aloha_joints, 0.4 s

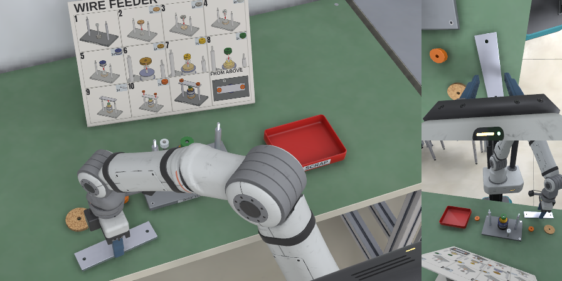R joints -23 23 103 0 54 124, 531 204 883, 0 0 -100, -98 19 0, 55. Torso joints 371. Camera -191 506 2099, 52 -39 -76, -59 -81 2
[-0.410, 0.402, 1.800, -0.002, 0.939, 2.170, 0.50, 0.371]

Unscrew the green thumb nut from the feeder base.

[-0.320, 0.308, 1.700, -0.001, 1.135, 2.402, 0.40, 0.371]
